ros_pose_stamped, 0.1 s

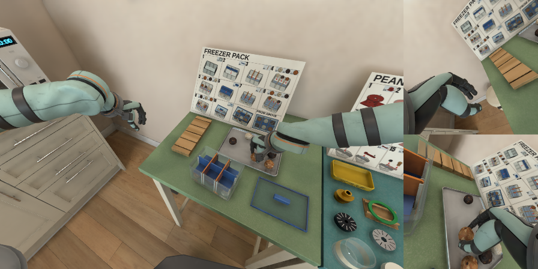R 508 -99 35, -8 -3 -100, 92 38 -9, 16, tips 13 20 104, 13 59 105, 5 37 58. L 483 303 152, 1 0 -100, -100 1 -1, 18, tips 12 -24 105, 20 -54 105, 6 -55 105. Base. Camera 149 17 499, 67 15 -72, 19 -98 -3
right_pose: {position: {x: 0.5078, y: -0.0993, z: 0.0350}, orientation: {x: -0.554, y: -0.832, z: 0.036, w: 0.025}}
right_gripper: {position: 0.0158}
right_thumb: {thumb_x: 0.0126, thumb_y: 0.0197, thumb_z: 0.1043}
right_index: {index_x: 0.0128, index_y: 0.0593, index_z: 0.1051}
right_middle: {middle_x: 0.0053, middle_y: 0.0368, middle_z: 0.0577}
left_pose: {position: {x: 0.4827, y: 0.3027, z: 0.1521}, orientation: {x: -0.705, y: 0.709, z: -0.004, w: 0.001}}
left_gripper: {position: 0.0176}
left_thumb: {thumb_x: 0.0124, thumb_y: -0.0242, thumb_z: 0.1045}
left_index: {index_x: 0.0201, index_y: -0.0541, index_z: 0.1054}
left_middle: {middle_x: 0.0058, middle_y: -0.0547, middle_z: 0.1054}
base: {forward: 0.0000, left: 0.0000, turn_left: 0.000}

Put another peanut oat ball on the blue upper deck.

right_pose: {position: {x: 0.5042, y: -0.0870, z: 0.0657}, orientation: {x: -0.553, y: -0.832, z: 0.036, w: 0.025}}
right_gripper: {position: 0.0010}
right_thumb: {thumb_x: 0.0127, thumb_y: 0.0239, thumb_z: 0.1035}
right_index: {index_x: 0.0129, index_y: 0.0553, index_z: 0.1045}
right_middle: {middle_x: 0.0053, middle_y: 0.0367, middle_z: 0.0567}
left_pose: {position: {x: 0.4825, y: 0.3027, z: 0.1522}, orientation: {x: -0.705, y: 0.709, z: -0.004, w: 0.001}}
left_gripper: {position: 0.0177}
left_thumb: {thumb_x: 0.0123, thumb_y: -0.0243, thumb_z: 0.1045}
left_index: {index_x: 0.0201, index_y: -0.0540, index_z: 0.1054}
left_middle: {middle_x: 0.0057, middle_y: -0.0549, middle_z: 0.1055}
